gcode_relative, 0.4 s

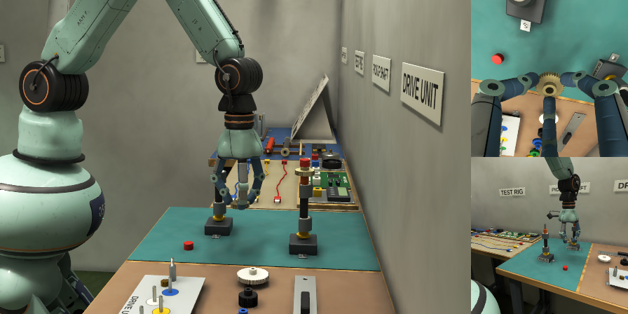R 390 -255 906, 0 -1 -100, 89 -45 1, 32, tips 0 -24 146, 21 13 146, -21 12 147. Base. Camera 292 -1378 1230, 8 98 -20, 100 -8 0

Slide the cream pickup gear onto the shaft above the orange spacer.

G91 G1 X-17.3 Y47.7 Z72.0 A0.0 B0.0 C0.0 S17.2
